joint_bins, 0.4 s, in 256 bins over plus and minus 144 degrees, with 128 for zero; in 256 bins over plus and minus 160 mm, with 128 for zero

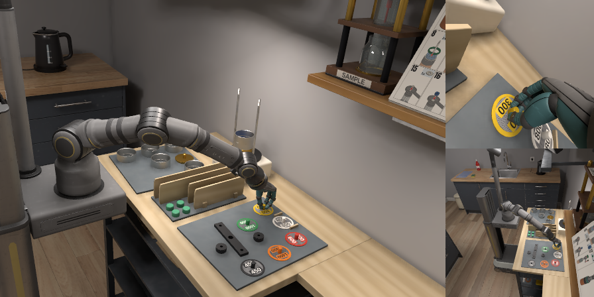R joints 52 64 33 66 -15 24 -29, 596 -274 867, 0 0 -100, 100 -5 0, 5, tips 13 29 104, 20 48 105, 6 46 105. Torso joints 580. Base. Camera -255 -1155 1663, 54 72 -44, 82 -56 8

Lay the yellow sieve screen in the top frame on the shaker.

127 121 128 132 129 130 132 0 128 128 128 128 127 128 128 128 128 128 128 128 128
